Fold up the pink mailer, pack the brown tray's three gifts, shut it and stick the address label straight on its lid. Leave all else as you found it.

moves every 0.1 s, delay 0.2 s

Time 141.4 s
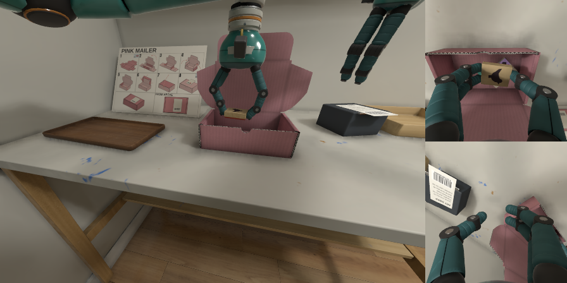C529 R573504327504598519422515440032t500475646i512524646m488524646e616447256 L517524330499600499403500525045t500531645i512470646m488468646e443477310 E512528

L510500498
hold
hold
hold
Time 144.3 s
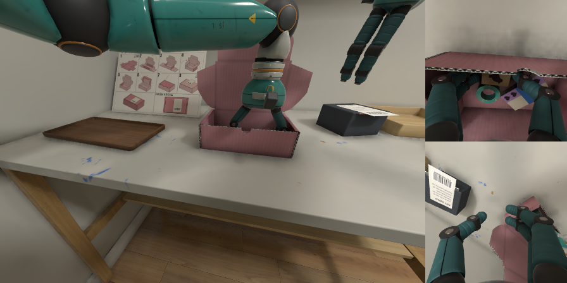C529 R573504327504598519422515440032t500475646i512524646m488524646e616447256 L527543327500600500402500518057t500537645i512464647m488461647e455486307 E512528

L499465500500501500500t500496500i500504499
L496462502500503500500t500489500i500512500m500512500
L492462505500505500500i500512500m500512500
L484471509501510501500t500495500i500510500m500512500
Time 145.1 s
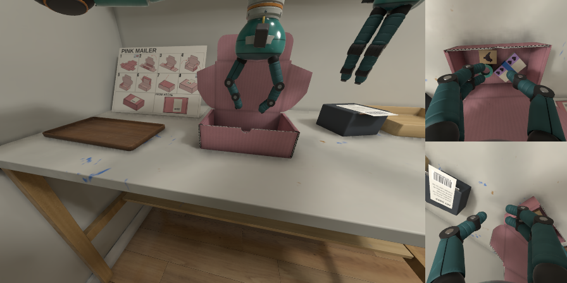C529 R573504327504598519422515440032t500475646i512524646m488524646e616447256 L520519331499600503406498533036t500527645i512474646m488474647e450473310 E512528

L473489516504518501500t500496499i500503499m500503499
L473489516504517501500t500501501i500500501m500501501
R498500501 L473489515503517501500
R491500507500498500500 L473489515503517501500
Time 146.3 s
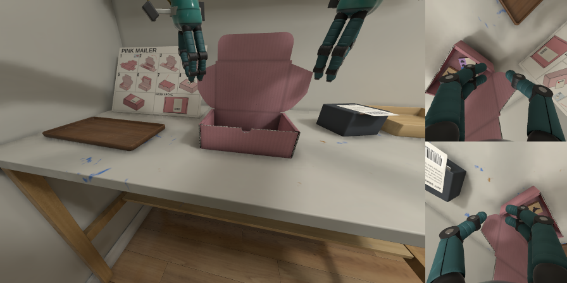C529 R564504334504598519426516435032t500475646i512524646m488524646e608448265 L485504351504598519456485589033t500525646i512476647m488475647e418463308 E512528

hold
L500500500
hold
hold
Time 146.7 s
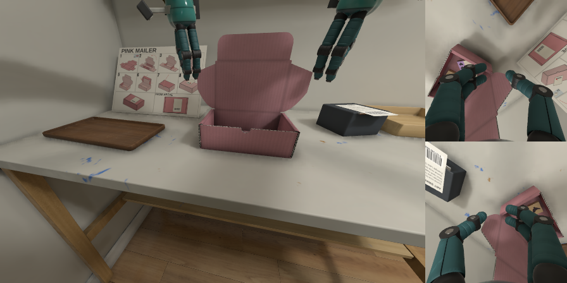C529 R564504334504598519426516435032t500475646i512524646m488524646e608448265 L484504352504598519459484590033t500525646i512476647m488475647e417463307 E512528

hold
R501499500
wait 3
R501501518500495499500 L505500516500504501500
R500501533500492499500 L511500530500507501500
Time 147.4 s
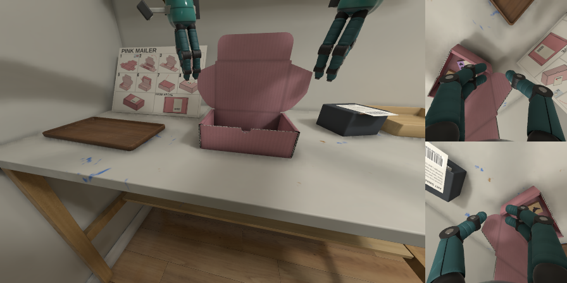C529 R564503334504598519426516435032t500475646i512524646m488524646e608448265 L484504352504598519459484590033t500525646i512476647m488475647e417463307 E512528

R492502531500499500500 L518500526500501500500
R483501521500507501500 L523500513500492499500
R480499511501513502500e480497513 L523500502500486498500
R481500505501517503500 L519500497500483497500
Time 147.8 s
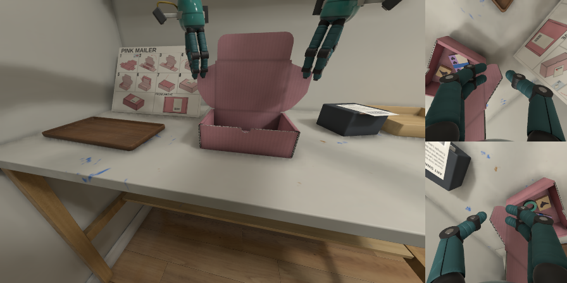C529 R562504345504598519428516432032t500475646i512524646m488524646e602450270 L489504361504598518462484591033t500525646i512476647m488475647e425463309 E512528

R486501502501519504500 L514501496500481496500
R490502501501519504500 L509502497500481496500
R494501499501519504500 L505501497499481497500
R497501497501519504500 L501501496499481497500
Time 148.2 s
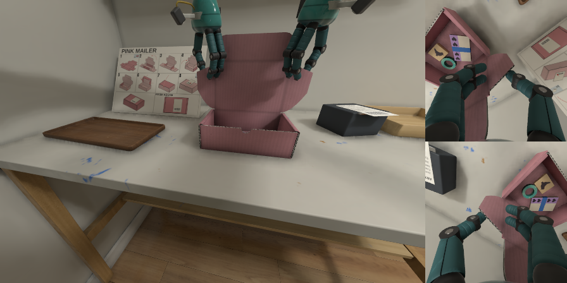C529 R555504347504598519413513453033t500474646i512524646m488524646e595449275 L497504361504598519439487578033t500525646i512476647m488475647e433463311 E512528

R499501496501519504500 L500501495500481496500
R499501495500519504500i500496500 L499501495500481496500i500505500m500501500
R497501496500519504500 L501501496499481496500i500506500
R496502497501519504500i500496500e500497500 L503501496499481496500i500501499m500502499
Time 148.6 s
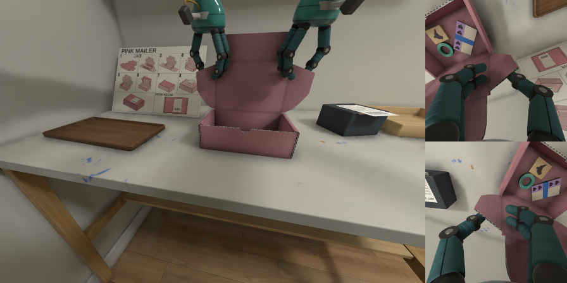C529 R553505346504598519402508480033t500474646i512524646m488524646e595450275 L498505359504598519419492558033t500526646i512476647m488475647e433464311 E512528

R494502497501519504500t500501500i500501500 L504501495499481497500t500487496i500508497m500511497
R493501497500518504500t500514496i500492498m500491498 L505501495499482497500t500475490i500516493m500520493
R493501498500515503500t500526490i500483494m500483495 L505501496500484497500t500468485i500522491m500525490
R493501499501512503500t500533484i500477490m500478491 L505501497500488497500i500516493
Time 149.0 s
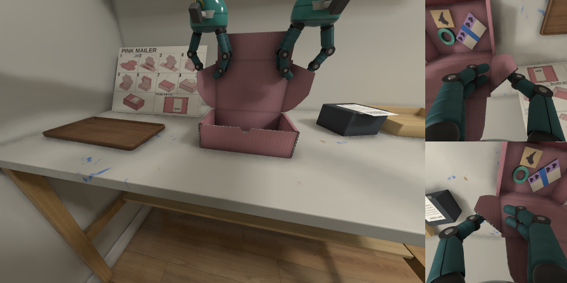C529 R552505344504598519400503508031t500473646i512521646m488523646e595449275 L498505357503598519406497533024t500522645i512483645m488479646e433465311 E512528

R494500499501509502500t500525487i500484493m500483493 L505500497500492498500t500481491i500512496m500517493
R495499500500506501500t500518491i500488496m500481493 L505500497499494499500i500512496
R496499501500504501500t500514495i500491498m500485495 L505500498499496499500
R496499500501504501500t500517492i500488496m500484494 L505500498501497498500t500481491i500514494m500516494
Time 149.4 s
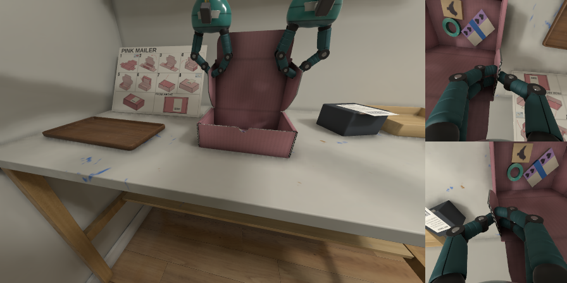C529 R549505344504598519403499525000t500492639i512505640m488511642e595449275 L500505356503598519401500517000t500508640i512495641m488492642e434466311 E512528

R495502493508503499500i500488494 L502503493507498496500t500480489i500514493
R495505485515501497500t500521488i500484492m500484492 L498506487512500494500t500479489i500515493m500516493
R494508480518499496500m500484493 L497508483514502493500i500516492m500517492
R494509480519499496500 L497509484515503492500
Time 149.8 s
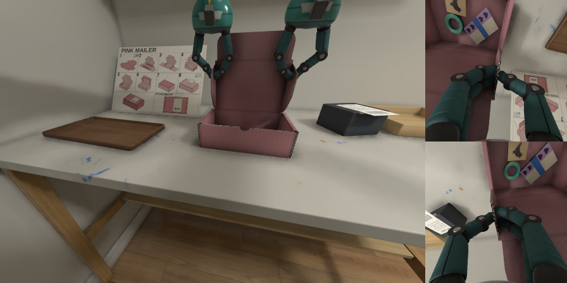C529 R548506342506596526405498530000t500492641i512504642m488508643e596449274 L501506354507597525401504512000t500508641i512495642m488493644e432467310 E512528

R495511482519499496500e513499490 L497510486515503492500
R496513483518499496500i500484491e510503493 L497511486515503493500i500517491
R496514484518500496500 L497512487515503493500
R497516485518500496500 L497512488515503493500e479525489
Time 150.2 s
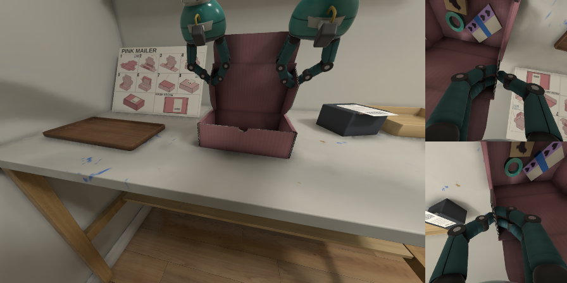C529 R546509335512584552404496528000t500492641i512504642m488508644e604449269 L499509348518587546402512517000t500508642i512495643m488493644e418472308 E512528

R497517486518500496500 L498512488515504493500e482533487
R498516487517500496500 L498512489515504493500t500479488i500518489e483535485
R499511492511499497500t500520489i500482490 L498512490515504494500e484536482
L499511491514503494500e486534481
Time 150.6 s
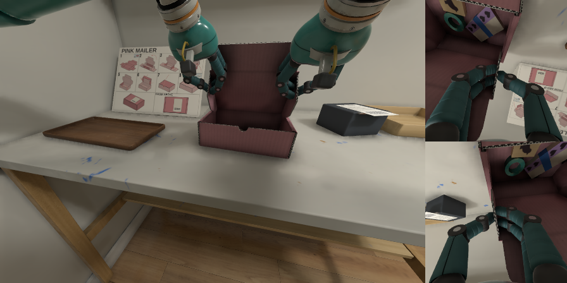C529 R545514329516566573404493527000t500492641i512505642m488507644e606454268 L498513342529572562405517525000t500508642i512495643m488493644e409482303 E512528

L500508493509502496500e492522487
R500501501
R499499501500500500500t500521489i500481489m500484492
hold
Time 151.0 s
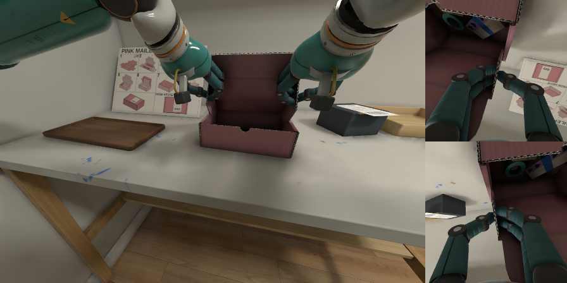C529 R545516328516561577404493526000t500492642i512505643m488507644e605457269 L498516340536559572407520531000t500508642i512496643m488493644e403495296 E512528

Lt500484492i500514492m500513494
Lt500495498i500505498m500504498
Lt500501500i500499500m500499500
Lt500502500i500498500m500498500
Ri500480488
L500502500
R499500500 L499499498t500502500i500497500m500496500
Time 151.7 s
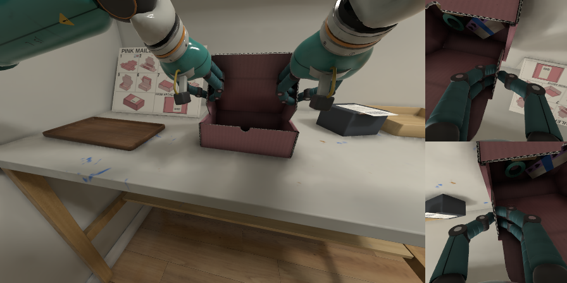C529 R545516328517561577404493526000t500492642i512505643m488507644e605457269 L498516339536558572407520531001t500511642i512494643m488491645e403496296 E512528

L493491489t500502500i500497500e497506495
L486484480t500503499i500495500m500496500e492513490
L475484483498502499500t500514501i500484502m500486501e480513482
R500501500 L466489493496504498500t500523503i500475503m500477502e468511473
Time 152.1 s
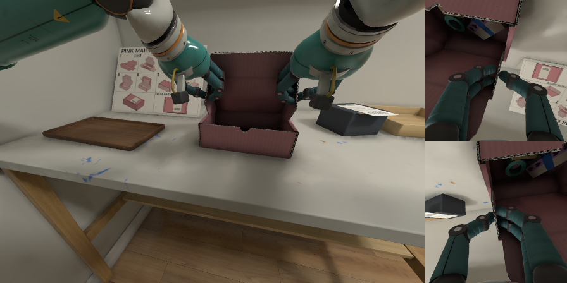C529 R545516328516561577404493526000t500492642i512505643m488507644e605457269 L497515337536559572407520531006t500513643i512492643m488489645e402497295 E512528

L461496506494506496500t500529503i500470503m500471502e462511465
R500502500501500500500i500479487 L463502515492508495500t500530502i500469502m500470501e463504464
R500507497506500498500 L478503520490511495500t500530501i500470501m500471500e477494481
R499512494511500497500 L497501522488512495500t500525500i500475500m500475500
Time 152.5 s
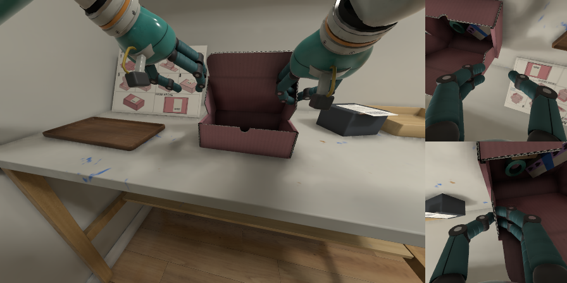C529 R545516328516561577404493526000t500492642i512505643m488507644e605457269 L483510334542561567409524535050t500535645i512469646m488467647e391502284 E512528

R499516492513500497500 L510502523486513496500t500513499i500483499m500484499
R499515493515500497500 L515500523486513496500t500506499m500492499
R499517494515501497500 L516501522486513496500
R500517494515501496500 L516501521486513496500
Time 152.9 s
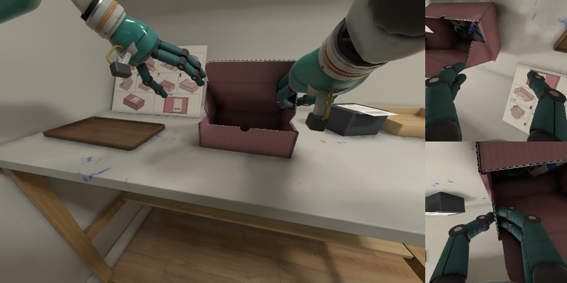C529 R544519326518549585403492525000t500492642i512505643m488507644e604463271 L480511342556568546419537545114t500567646i512436647m488436647e386499282 E512528

R500517495515500496500e487525505 L516501521486513496500
R500516496514500497500t500515492i500483490m500488494e488522504 L517502522487513496500
R500511498508500498500t500505498i500494497m500496498 L523504521487513496500
R501506499503500499500t500499500i500501500m500501500 L529507518488512497500
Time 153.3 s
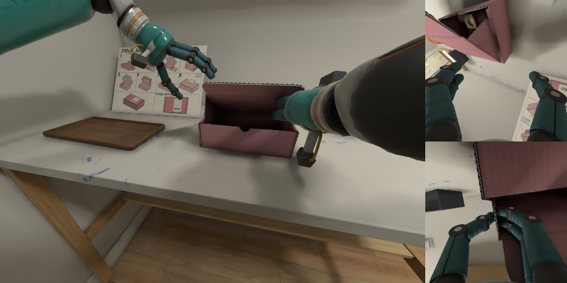C529 R543525324520528594403492523000t500492642i512505643m488507644e599475273 L487512351567572519430552550118t500569645i512433647m488433647e398497292 E512528

Rt500498500i500502500m500502500 L538509511491509498500
R500501498t500500499i500499500m500499500 L544513504495504499500
R499497484t500499500i500500499m500501500 L547515499498501500500
R499494471499500500500t500496500i500503500m500503500 L547515496
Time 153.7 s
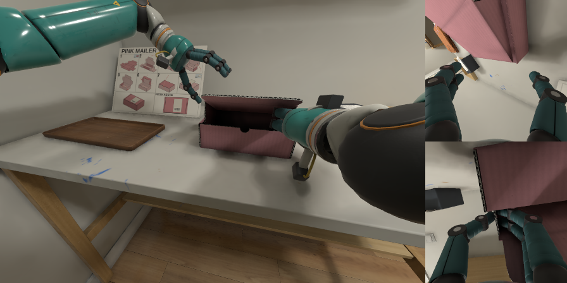C529 R543527323520520596403491522001t500490643i512507643m488510645e597479274 L500515358572569494443564551119t500569645i512433647m488433647e417495302 E512528

R511495471497497502500t500483502i500518502m500515501e517494491 L547515495
R526496479495494505500t500475502i500529502m500524501e537478478 L543514495
R539496490491492507500t500478502i500528502m500525501e552461462 L527509497
R542495497489491507500i500516501m500516500e553451451
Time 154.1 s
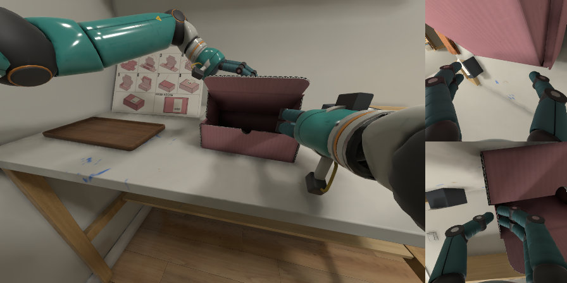C529 R543526315519522596403491522007t500487643i512510644m488512645e600479272 L518520357572569491444565551119t500569645i512433647m488433647e433496305 E512528

R527494500489494504500t500494501i500506501m500507501e533454465
R509492502491496501500e504455491 L499499500
R502492504492498500500e482446510
R504491504492500499500m500499500e475440512
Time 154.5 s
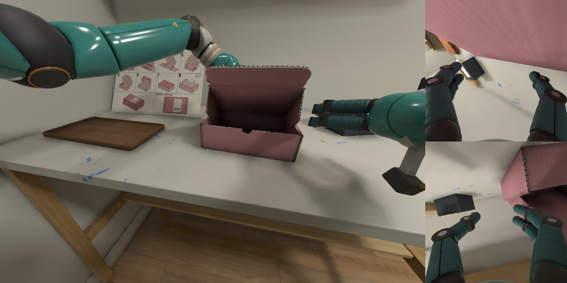C529 R559523311505537593402485512058t500463645i512538646m488538646e619461256 L527523356572569492443565551119t500569645i512433647m488433647e437496305 E512528

R506488504492500498500e481449502
R505484505488500498500e495459485
R503478507484499497500e504463474
R501474509481498496500e506467471
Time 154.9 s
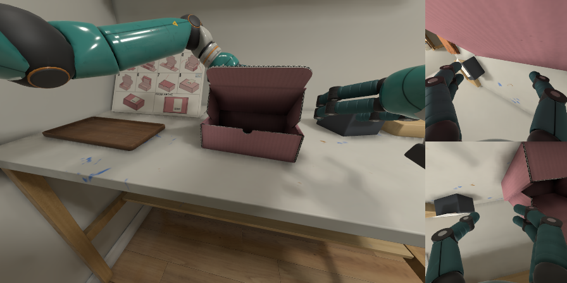C529 R561520312503547588401487511059t500462646i512538647m488538647e611438258 L527523356572569492443565551119t500569645i512433647m488433647e437496305 E512528

R501472510481498497500e501472475
R500473510480499497500e497476483
R500473510480499497500e493480490
R500474509480498497500e491486497
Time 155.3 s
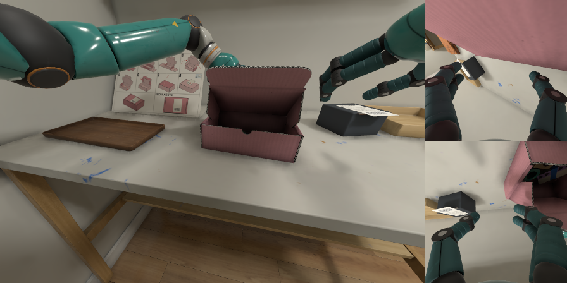C529 R562510316505568573401495511059t500462646i512538647m488538647e613424247 L527523356572569492443565551119t500569645i512433647m488433647e437496305 E512528

R498475509481498497500e491494505
R486478508482498497500e483494516
R471485505484499498500e471491525
R456492503488499500500e464490528
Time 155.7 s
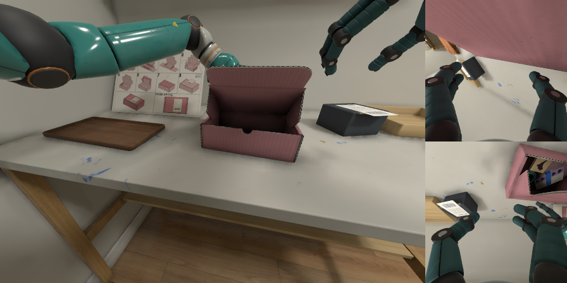C529 R562498320507586551400503509059t500462646i512538647m488538647e610418245 L527523356572569492443565551119t500569645i512433647m488433647e437496305 E512528

R447498501491500501500e461493529
R445500500493500501500e459495528
R445501500494500501500e458498526
R445500501494500501500e457501524
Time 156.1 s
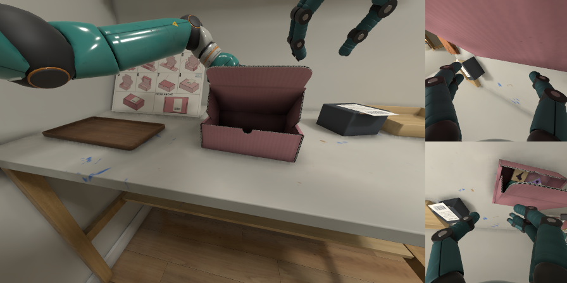C529 R545494321507594534400505507059t500462646i512538647m488538647e595414256 L527523356572569492443565551119t500569645i512433647m488433647e437496305 E512528

R446501501494500501500e459504521
R463500500e472503513
R486501499499500501500e490501504
R499500500
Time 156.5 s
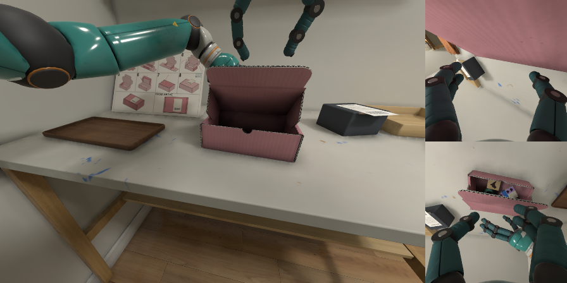C529 R523494321506596526400505507059t500462646i512538647m488538647e577414267 L527523356572569492443565550119t500569645i512433647m488433647e437496305 E512528

hold
hold
R500503499500502500500 L501501496501502502500
R501508497499504500500 L503502490502504503500
